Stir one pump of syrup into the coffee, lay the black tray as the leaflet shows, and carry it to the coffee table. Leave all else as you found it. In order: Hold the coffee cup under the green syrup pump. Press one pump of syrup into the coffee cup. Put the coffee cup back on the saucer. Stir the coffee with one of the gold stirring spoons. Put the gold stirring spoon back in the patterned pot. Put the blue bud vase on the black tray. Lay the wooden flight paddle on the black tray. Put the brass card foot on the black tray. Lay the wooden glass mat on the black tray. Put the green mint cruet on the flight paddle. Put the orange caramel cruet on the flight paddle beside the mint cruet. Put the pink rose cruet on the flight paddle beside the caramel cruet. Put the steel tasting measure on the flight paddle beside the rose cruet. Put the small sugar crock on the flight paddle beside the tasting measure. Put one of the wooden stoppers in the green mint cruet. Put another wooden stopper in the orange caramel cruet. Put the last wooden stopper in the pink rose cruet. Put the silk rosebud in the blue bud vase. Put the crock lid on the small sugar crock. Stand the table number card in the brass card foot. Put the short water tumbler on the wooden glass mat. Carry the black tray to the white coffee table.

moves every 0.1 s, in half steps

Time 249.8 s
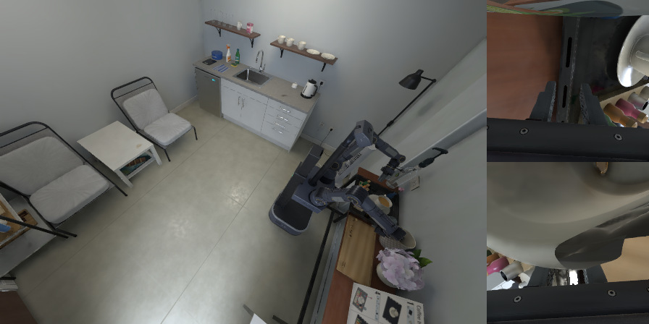C552 R765779341531582548455557432031e688706360 L824779433469582452455443432031e774705489

Re492540506 Le490540506
Re495540505 Le492540506
Re495540505 Le493540504
Re497540505 Le493540502
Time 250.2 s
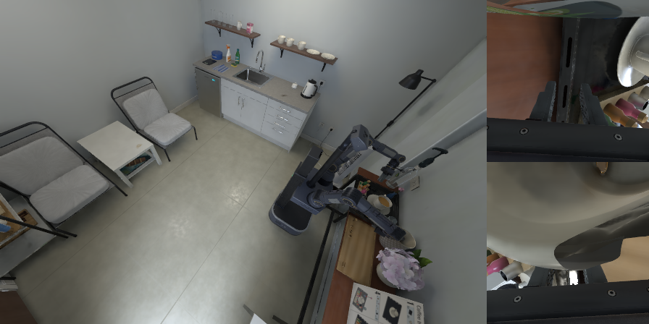C552 R765779342531582548455557432031e686715362 L824779433469582452455443432031e772714490

Re497540503 Le495540503
Re497542503 Le495542503
Re499542502 Le495542503
Re499540502 Le498540501
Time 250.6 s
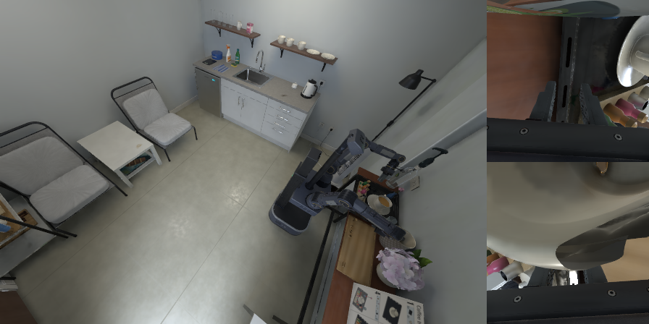C552 R765779342531582548455557432031e686723363 L824779433469582452455443432031e771722491

Re499540502 Le498540499
R498500501e502540501 Le499540498
Re502540501 Le501540498
Re504542499 Le501542498
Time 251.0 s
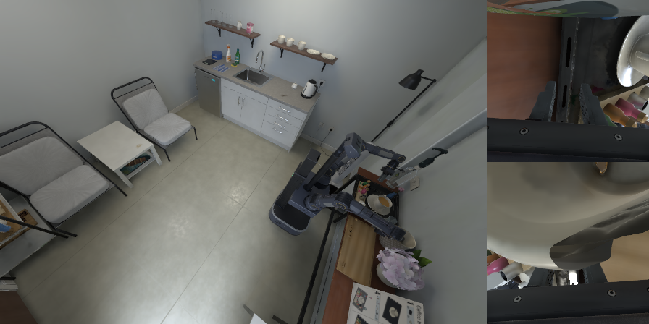C552 R764779341531582548455557432031e685732363 L824779433469582452455443432031e770731491

Re504538499 Le501538496
Re504530499 L498502501e503530497
Re504522499 Le503522497
Re505520497 Le503520497
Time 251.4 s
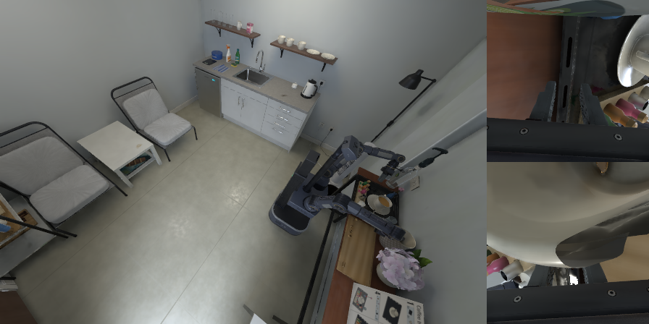C552 R765779342531582548455557432031e686739363 L824780433469582452455443432031e770738491

hold
R498502501e502514499 Le502512499
Re502512499
hold
